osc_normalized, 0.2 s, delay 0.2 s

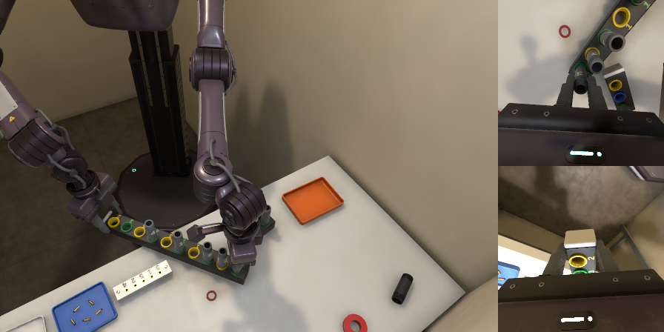R 550 -1 31, 8 23 -97, -94 34 0, 45. L 674 322 103, 0 0 -100, -98 -19 0, 20. Camera 1006 301 820, -64 5 -77, -1 100 7

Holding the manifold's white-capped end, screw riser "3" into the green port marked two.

[0.000, 0.000, 0.000, 0.000, 0.000, 0.000, 0.37, -0.003, 0.000, 0.001, -0.001, 0.001, -0.679, 1.00]
